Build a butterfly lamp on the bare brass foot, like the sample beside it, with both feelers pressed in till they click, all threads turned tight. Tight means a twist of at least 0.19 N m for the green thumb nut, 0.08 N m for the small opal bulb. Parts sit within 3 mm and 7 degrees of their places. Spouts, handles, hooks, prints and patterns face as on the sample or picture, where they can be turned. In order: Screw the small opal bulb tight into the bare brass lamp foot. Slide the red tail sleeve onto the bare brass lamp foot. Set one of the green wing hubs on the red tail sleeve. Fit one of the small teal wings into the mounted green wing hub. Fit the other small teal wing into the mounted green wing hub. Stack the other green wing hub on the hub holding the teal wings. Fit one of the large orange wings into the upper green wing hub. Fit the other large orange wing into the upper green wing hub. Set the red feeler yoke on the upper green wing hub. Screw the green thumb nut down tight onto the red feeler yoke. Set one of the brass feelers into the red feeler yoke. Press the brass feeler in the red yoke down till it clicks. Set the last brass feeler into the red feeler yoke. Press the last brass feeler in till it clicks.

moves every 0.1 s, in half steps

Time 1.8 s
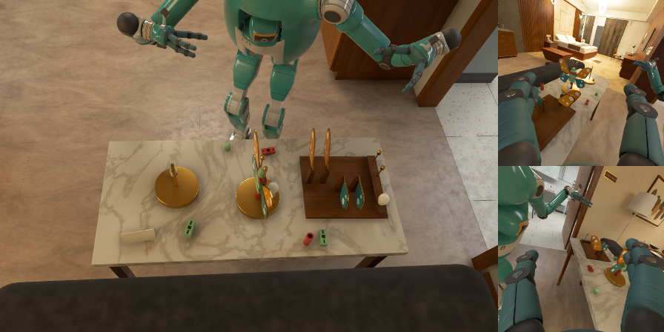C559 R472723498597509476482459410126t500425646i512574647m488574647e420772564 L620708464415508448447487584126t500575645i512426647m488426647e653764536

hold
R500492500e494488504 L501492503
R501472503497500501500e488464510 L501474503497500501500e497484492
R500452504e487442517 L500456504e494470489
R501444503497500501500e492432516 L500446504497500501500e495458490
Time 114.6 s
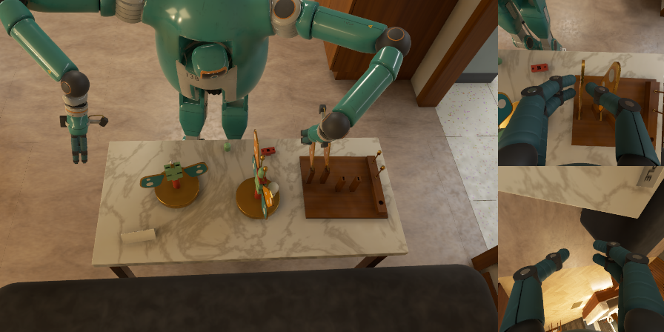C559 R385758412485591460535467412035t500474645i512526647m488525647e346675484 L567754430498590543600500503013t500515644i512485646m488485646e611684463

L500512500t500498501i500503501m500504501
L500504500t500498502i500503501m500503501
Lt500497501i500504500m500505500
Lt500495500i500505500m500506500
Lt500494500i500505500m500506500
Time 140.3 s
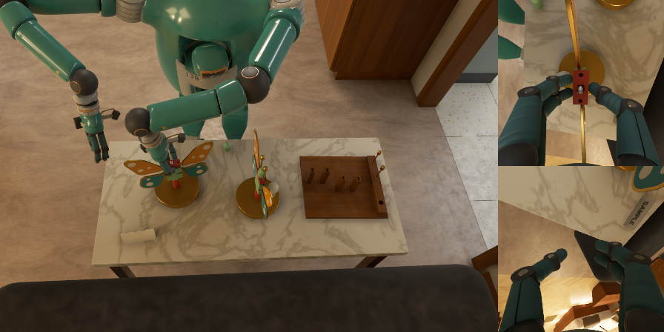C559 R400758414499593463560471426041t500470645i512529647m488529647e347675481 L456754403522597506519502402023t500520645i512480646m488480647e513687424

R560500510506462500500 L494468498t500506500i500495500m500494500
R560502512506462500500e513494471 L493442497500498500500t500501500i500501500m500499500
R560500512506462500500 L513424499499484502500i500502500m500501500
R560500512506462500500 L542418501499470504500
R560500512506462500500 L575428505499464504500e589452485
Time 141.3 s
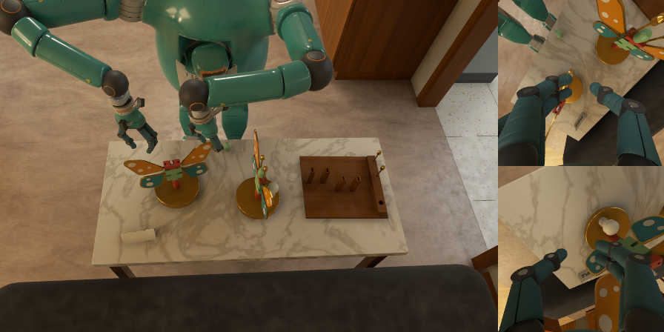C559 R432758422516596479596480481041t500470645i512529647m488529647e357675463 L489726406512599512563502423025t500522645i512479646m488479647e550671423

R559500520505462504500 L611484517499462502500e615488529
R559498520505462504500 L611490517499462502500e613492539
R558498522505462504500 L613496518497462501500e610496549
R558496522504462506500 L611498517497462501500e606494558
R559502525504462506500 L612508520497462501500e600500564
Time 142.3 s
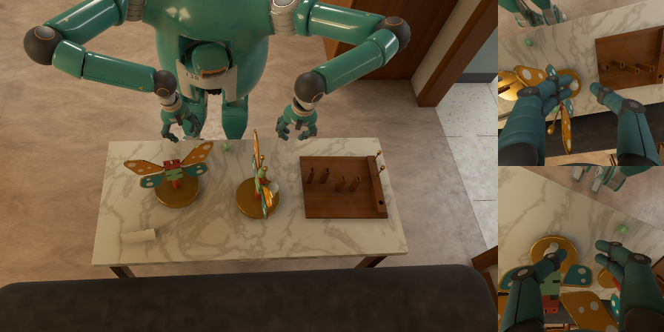C559 R463759434514599497587489548041t500470645i512529647m488529647e383675439 L549729416500599510599501483025t500522645i512479646m488479647e604670456

R561508519502462507500 L610520521496462500500
R561510519500462506500 L610520521496462500500
R561512519500462506500 L611520519496462499500
R559514518500462506500e576504476 L609522518498462499500
R559516518500462504500 L609522518496462499500
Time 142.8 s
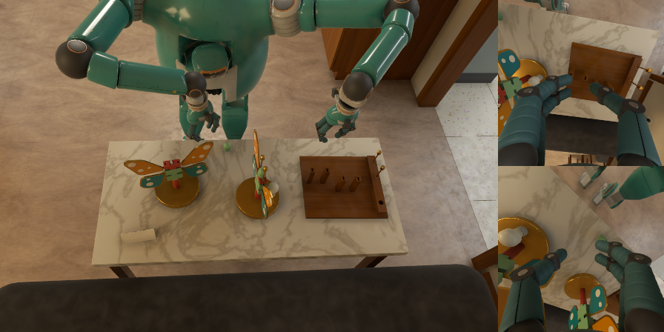C559 R480762439508600502565494575041t500470645i512529647m488529647e403678431 L578735421497600507598502519025t500522645i512479646m488479647e615669481

R559518518498464506500 L609522518497462497500
R557522518498464506500 L608522520497464497500
R556528517498462506500 L608526520496464499500
R550538515498462506500 L608530520497462497500
R543544512496464505500 L606534519497462497500
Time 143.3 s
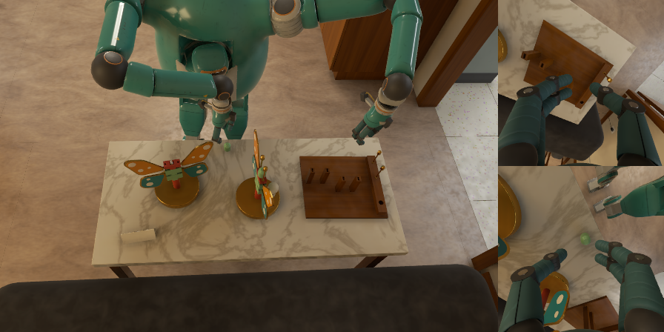C559 R494770443501600502536498593041t500470645i512529647m488529647e424683428 L608742426498600503586501552025t500522645i512479646m488479647e617667496

R529552509497470503500 L602540520497462497500
R517552506497476501500 L593548519497462497500e503506514
R507540503 L569560516497470497500
R502524501500496500500 L543562510497478497500
R500514500 L521550508
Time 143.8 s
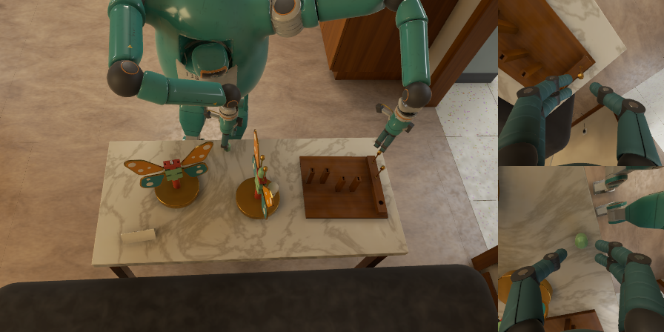C559 R497780444500600501522499598041t500470645i512529647m488529647e431690428 L626755430499600500569501572025t500522645i512479646m488479647e617668498

L506526500
R500502500 L500512500
hold
hold
hold
L501500498500498500500
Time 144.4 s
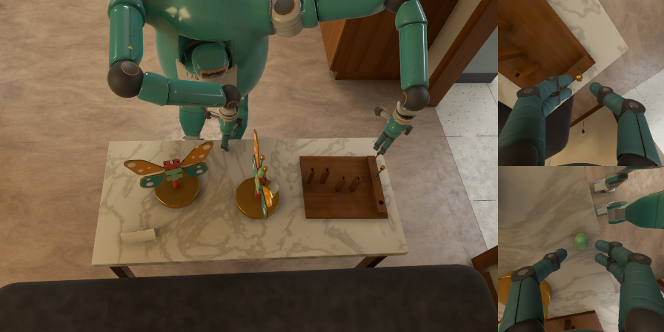C559 R497781444500600501522499598041t500470645i512529647m488529647e431691428 L627759430500600500568500573025t500522645i512479646m488479647e617669497

hold
hold
hold
R496518500497500501500t500505500i500495500m500494500
R494536500
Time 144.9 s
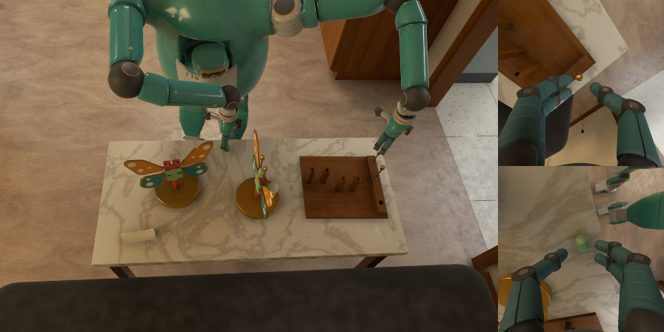C559 R497784444499600500522501598037t500473645i512527647m488526647e432691428 L627759430500600500568500574025t500522645i512479646m488479647e617669497

R496542500t500505500i500495500e509520499
R500536500i500497499m500497499
R500524500t500503500i500497500m500496500
R500512500t500510500i500490500m500495500
R500506500t500505500m500495500
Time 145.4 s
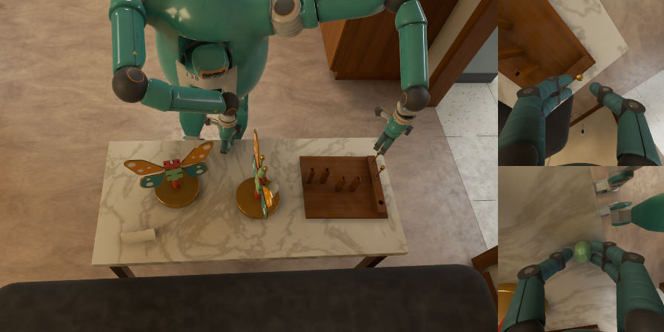C559 R497790444500600500522501598025t500479645i512521647m488521647e433696428 L627759430500600500568500574025t500522645i512479646m488479647e617669497

Rt500505500i500495500m500495500
Rt500499500i500500499m500495500
Rt500503499i500497499m500499499
Rt500507497i500494498m500497498
R500494500t500509497i500493498m500496498
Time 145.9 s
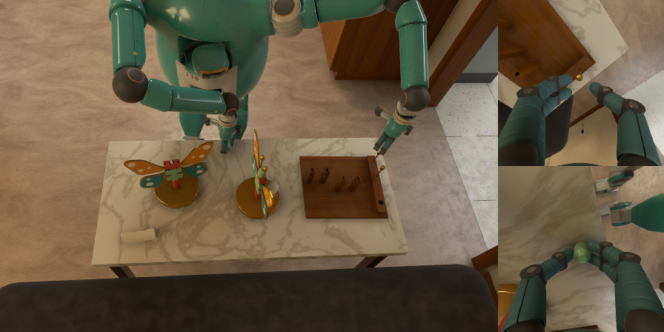C559 R497791444500600500522500598017t500482645i512516646m488517646e433696428 L627759430500600500568500574025t500522645i512479646m488479647e617669497

R500474500500496500500
R496450499500492500500t500507498
R486428492500482500500
R473414486500474500500
R462408481500470500500
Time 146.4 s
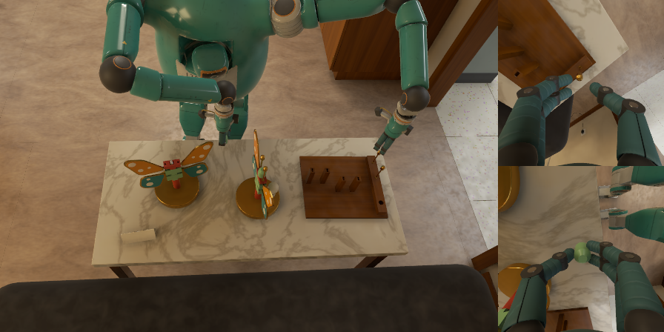C559 R493774442500600499507501600016t500483645i512516646m488517646e428686428 L627759430499600500568500574025t500522645i512479646m488479647e617669497

R455406478500466500500e440430507
R451408477500466500500t500508497i500493498m500494498e436432512
R447410475500466500500t500509497i500492498m500493498e432440517
R445412475502466501500t500510496i500491497
R443414470501466503500
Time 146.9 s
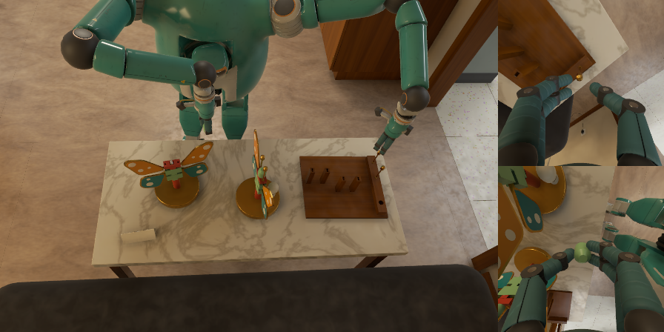C559 R479749436500600499476501597016t500483645i512516647m488517646e409669431 L627759430499600500568500574025t500522645i512479646m488479647e617669497

R444418461499464502500
R446424451500464500500
R449432438502464501500e448478525
R451442428502464501500
R454454418500464500500
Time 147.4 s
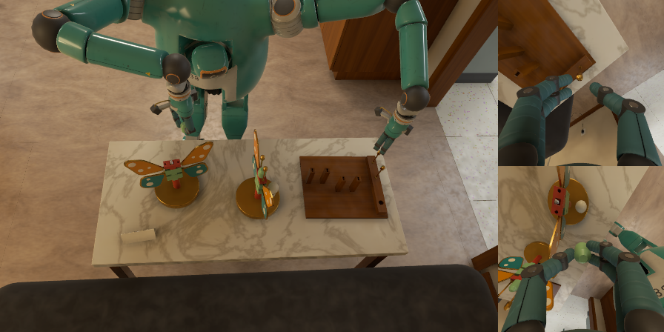C559 R465731420500600500446500584016t500484645i512516647m488517646e394663438 L627759430500600500568500574025t500522645i512479646m488479647e617669497

R456474414499464502500
R459502418497466501500t500506498i500494498m500495498e487518499
R466528431498470499500e491524495
R479550460500480500500e497530492
R491562484
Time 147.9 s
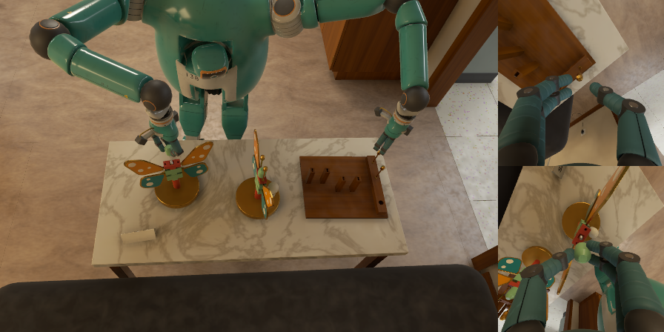C559 R456735403500600500427500569016t500483645i512516647m488517646e390669437 L627759430500600500568500574025t500522645i512479646m488479647e617669497

R501546496497498501500
R502528501
R499512502
hold
R500502500
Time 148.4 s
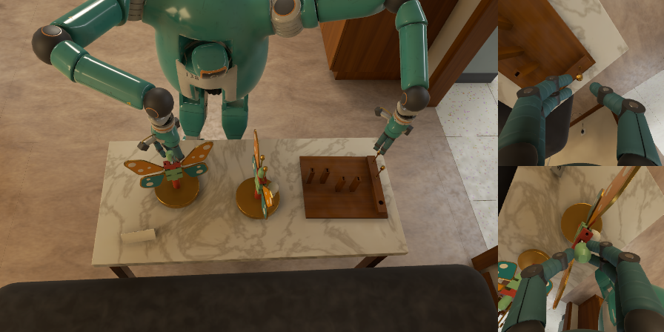C559 R456742403500600499426500568016t500483645i512516647m488517646e390672437 L627759430500600500568500574025t500522645i512479646m488479647e617669497

hold
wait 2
R501508498500500506500
R501516498498498510500
R503520499499498508500
R500518500
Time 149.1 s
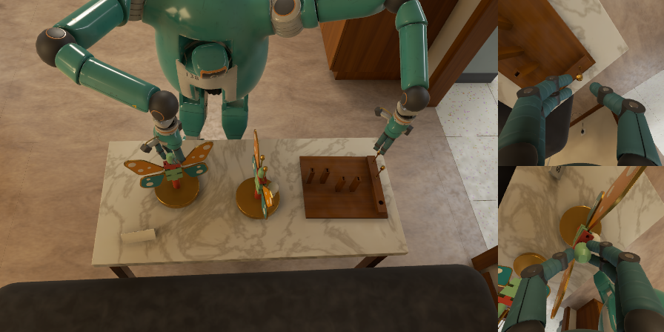C559 R456745403495600499426497567016t500483645i512516647m488517646e393673435 L627759430500600500568500574025t500522645i512479646m488479647e617669497

R498520499
R500518500
R500512500
hold
Rt500508497i500492497
Rt500509497i500491497m500494498
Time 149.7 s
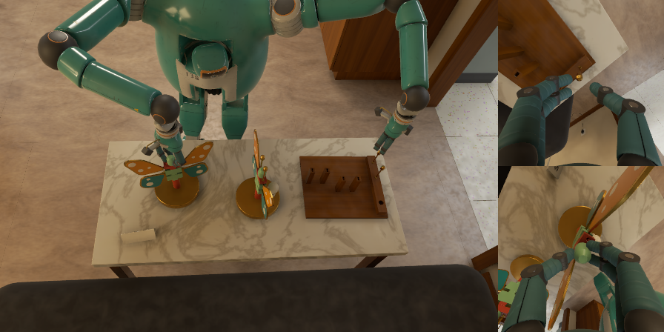C559 R456748403494600499426497567016t500483645i512516646m488517646e393675435 L627759430500600500568500574025t500522645i512479646m488479647e617669497

R500504500500508500500m500493498
R501504498500544500500e505494498
R499504497502584501500
R499502497502602501500t500509497
R496502499500606500500e501492503
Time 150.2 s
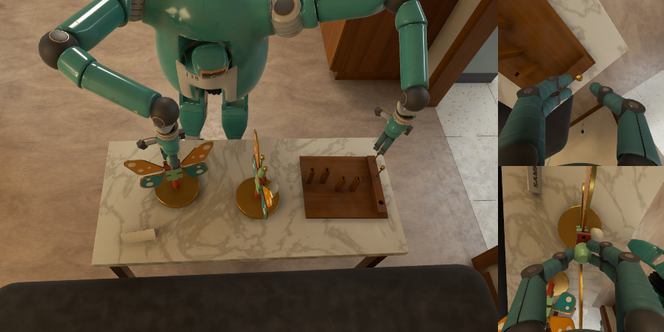C559 R456748403494600501459496591015t500484645i512516646m488517646e394674434 L627759430500600500568500574025t500522645i512479646m488479647e617669497

R496502499500608500500
R498502499501608498500
R498504499501608498500t500508497i500492497m500494498e494490504
R497502501501608498500t500509497m500493498
R497502501502606501500i500491497
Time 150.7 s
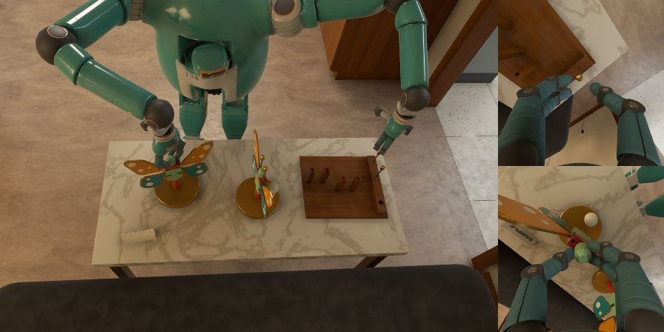C559 R455748403498600505553497585015t500484645i512516646m488517646e393672436 L627759430500600500568500574025t500522645i512479646m488479647e617669497

R497502501502606501500e493486506
R499502502500608500500
R499502502501608498500
R499502502501606498500e495482509
R499502502500606500500
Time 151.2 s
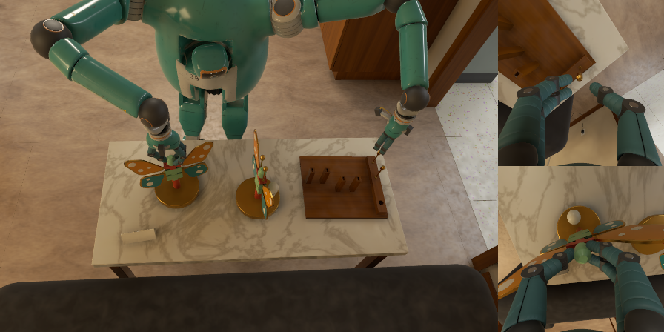C559 R455748403504600504600496503015t500484645i512516646m488517646e391668437 L627759430500600500568500574025t500522645i512479646m488479647e617669497

R501502503500608500500
R502502501501606498500e502480507
R502502501501606498500
R502502501501606498500e509474505
R502502501501606498500t500508497i500493498m500495499
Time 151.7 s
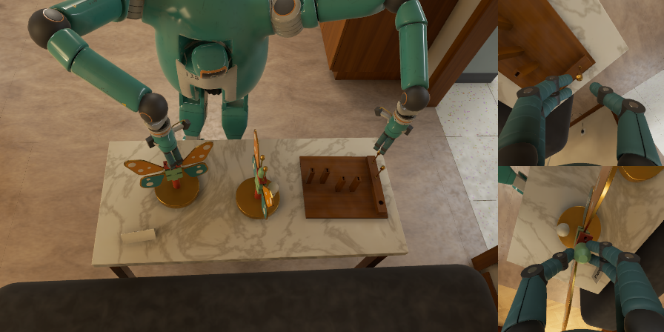C559 R455748404506600498550496414015t500483645i512515646m488517646e392662439 L627759430500600500568500574025t500522645i512479646m488479647e617669497

R504502500501606498500t500509496i500492497m500494498
R504502500501608498500t500510496i500491497m500493498e522474504
R504502500501608498500
R504502500502606501500i500492497
R505502498503606499500t500509497m500494498e532476501
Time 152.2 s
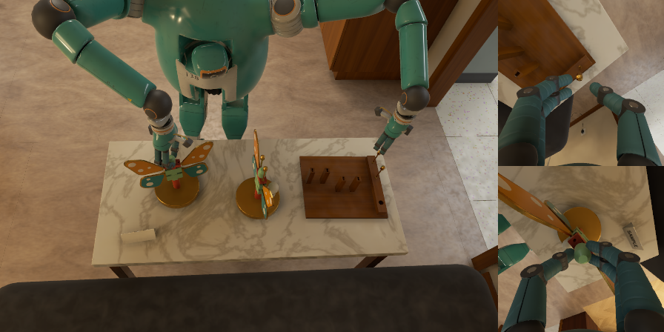C559 R456748404502600494456496410015t500484645i512515646m488517646e397655440 L627759430500600500568500574025t500522645i512479646m488479647e617669497

R505502498501606498500m500493498
R505502498500606500500
R505502498500606500500e536478501
R503500497501600498500t500507498i500493498m500495499
R503498497506564496500t500502499i500498499m500498499
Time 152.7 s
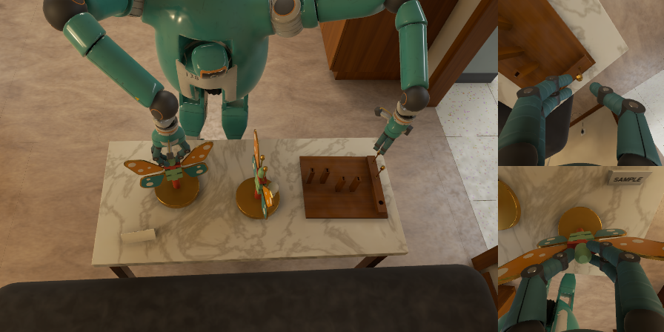C559 R456748403497600494403496477015t500484645i512516646m488517646e405649441 L627759430500600500568500574025t500522645i512479646m488479647e617669497

R501494496509516493500t500499500i500501500m500501500
R501496498508458495500t500498500i500502500m500502500
R502496501503412497500t500497500i500502500m500502500e481520495
R499498502500392500500
R499500502499388502500
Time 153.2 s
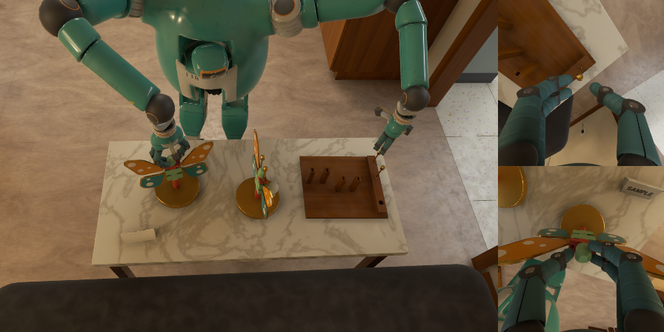C559 R456747403500600500411500454021t500481645i512518647m488520647e400654440 L627759430500600500568500574025t500522645i512479646m488479647e617669497

R497502501499390502500e483522494
R497500501500390500500t500499500i500502500
R497500501500388500500e484520496
R498500499498388499500t500499500
R497500501500390500500t500499500
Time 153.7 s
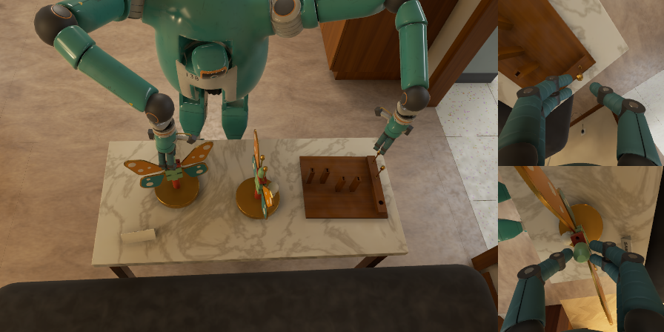C559 R456747404500600500493500400024t500479645i512520647m488520646e396660438 L627759430500600500568501574025t500522645i512479646m488479647e617669497

R497502501499390502500e489518496
R499502497497388501500
R498500499500388500500e493516497
R498500499500388500500
R499500497500388500500
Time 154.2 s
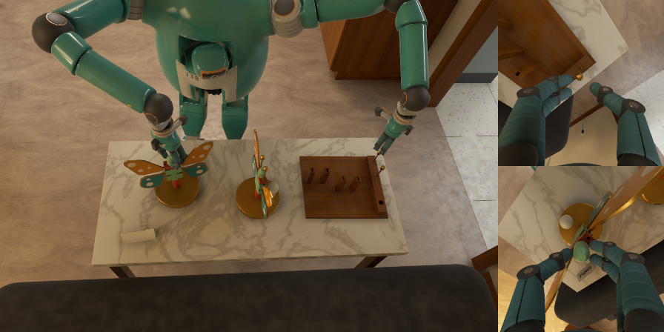C559 R455747403500600499587499451025t500479645i512521647m488520646e393665438 L627759430500600500568501574025t500522645i512479646m488479647e617669497

R499504497499390502500e495516496
R499500497497390501500
R501498498499388502500
R501500498500388500500e497514497
R501500498500388500500
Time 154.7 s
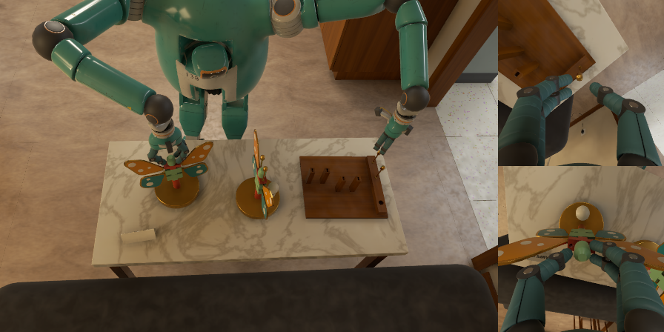C559 R455747403500600500587500550025t500479645i512521647m488520646e391669437 L627759430500600500568500574025t500522645i512479646m488479647e617669497

R501500498498388499500
R502502501500388500500e499512497
R502500501499390502500
R503500499497390501500
R502502501500396500500t500503500i500496500m500496500e498510499
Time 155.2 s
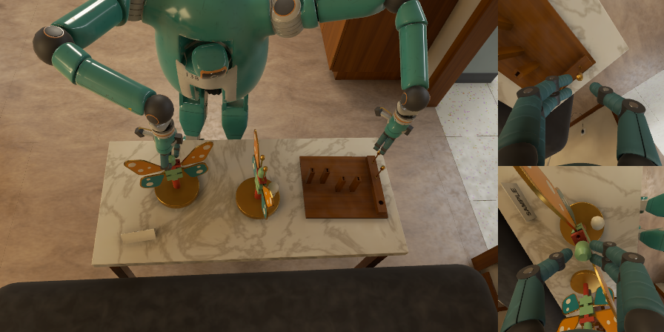C559 R456747403500600499502501600025t500479645i512521647m488520646e391673436 L627759430500600500568500574025t500522645i512479646m488479647e617669497

R500500500500432500500t500504500i500495500m500495500
R500500500500470500500i500495500
R500502500t500504501i500499500m500501500
Rt500501499i500497499m500498499
Rt500505498i500494498m500495498
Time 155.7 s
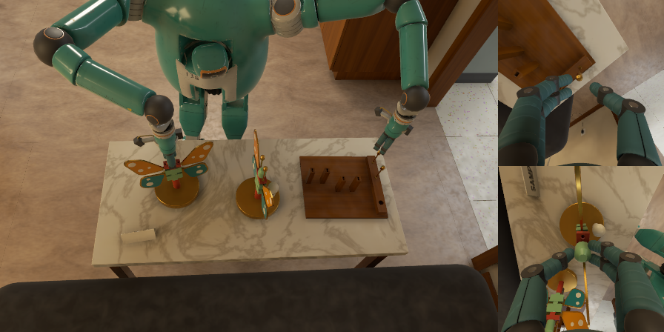C559 R456747403500600500471500596019t500482646i512518647m488518647e391674436 L627759430500600500568500574025t500522645i512479646m488479647e617669497

Rt500509496i500491497m500491497
R500500500498508499500i500491497
R500500500500546500500t500509497i500491497m500492498
R500500500500586500500
R498500499500606500500e504486501
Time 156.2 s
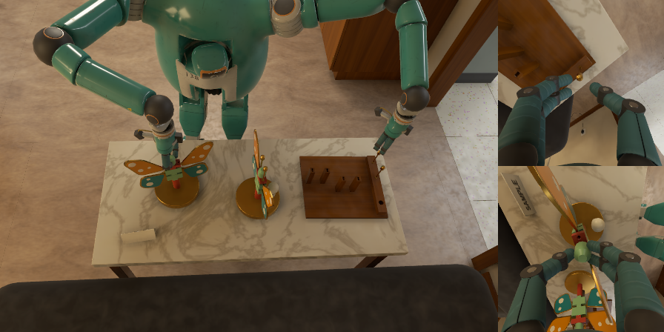C559 R456747403500600499513501599016t500483645i512516646m488516646e391673436 L627759430500600500568500574025t500522645i512479646m488479647e617669497

R498500499500612500500t500507497i500493498m500493498
R500500500501612498500t500506498i500494498m500494498e504484501
R500500500501612498500m500495498
R500500500500612500500t500507497m500494498
R500500500502612501500t500508497i500493498e506484502 L500500500
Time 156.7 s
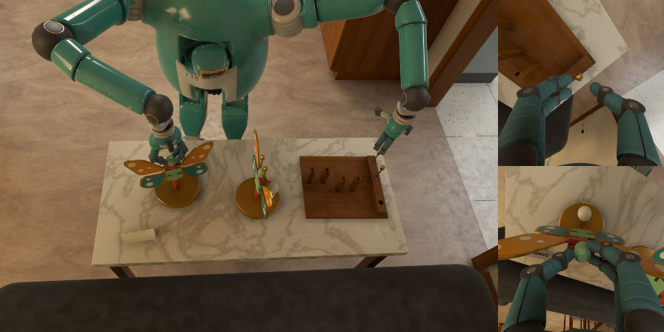C559 R455748403500600499592501540016t500483645i512516646m488516646e391669437 L627759430500600500568500574025t500522645i512479646m488479647e617669497

R500500500501612498500t500509496i500492497m500492497
R500500500501612498500m500493498e507482505
R502500501500612500500
R502498501500612500500
R502500501501612498500t500508497i500494498m500494498e507484503
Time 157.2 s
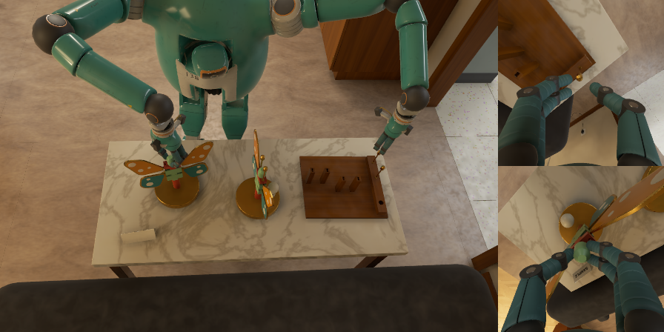C559 R455748404500600499587500451016t500483645i512516646m488515646e393665438 L627759430500600500568500574025t500522645i512479646m488479647e617669497

R502500501501612498500t500509497
R502500501500612500500t500510497i500493498m500494498
R503500499503610499500e512480502
R504500500503610499500
R504500500500612500500
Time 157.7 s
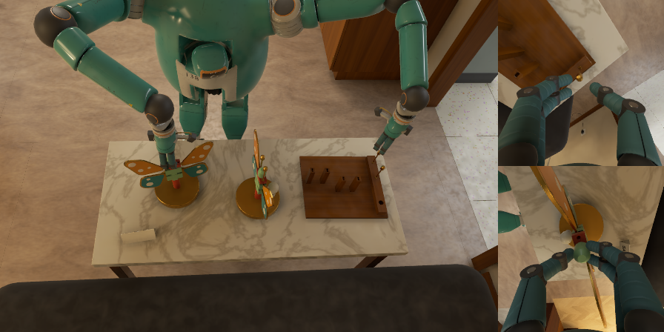C559 R456748404500600500503500400016t500483645i512515646m488516646e396660438 L627759430500600500568500574025t500522645i512479646m488479647e617669497

R504500500500612500500e516478504
R504500500501612498500
R505500498501612498500e519476505
R503498497500612500500
R503498497500610500500
